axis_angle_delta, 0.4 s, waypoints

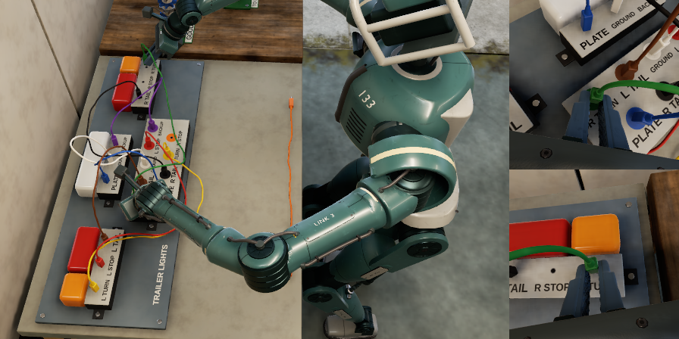R 676 -352 79, 62 10 -78, 16 -99 0, 12. L 627 129 79, 39 -46 -79, -77 -64 0, 12. Base. Camera 314 802 1214, 2 -56 -83, -100 -5 0

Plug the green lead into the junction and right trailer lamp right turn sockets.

right position: 0.1 0.0 -2.4; rotation: 0.00 1.00 -0.02 0.4; gripper: 0.0
left position: 0.0 -0.1 -2.3; rotation: 0.70 0.71 -0.07 0.7; gripper: 0.0
